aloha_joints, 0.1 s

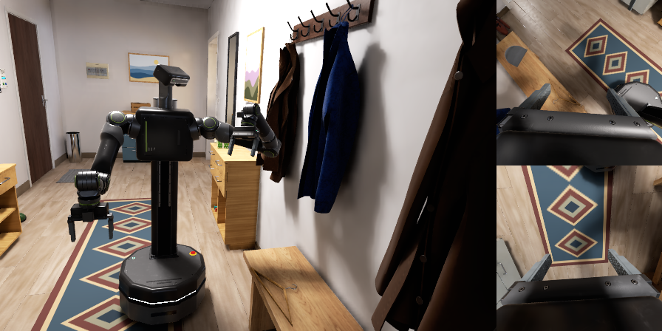R joints 47 13 68 16 -113 7, 639 -233 362, 0 0 -100, 0 100 0, 110. L joints 41 68 123 -90 102 0, 473 344 627, 42 -30 -85, -73 -67 -13, 110. Torso joints 630. Camera 1698 19 910, -93 27 -26, 27 96 6
[0.723, 1.193, 2.139, -1.563, 1.787, 0.004, 1.00, 0.818, 0.233, 1.181, 0.280, -1.975, 0.127, 1.00, 0.630]

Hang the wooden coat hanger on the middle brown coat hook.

[0.736, 1.200, 2.131, -1.552, 1.794, 0.002, 1.00, 0.823, 0.236, 1.191, 0.284, -1.990, 0.130, 1.00, 0.602]
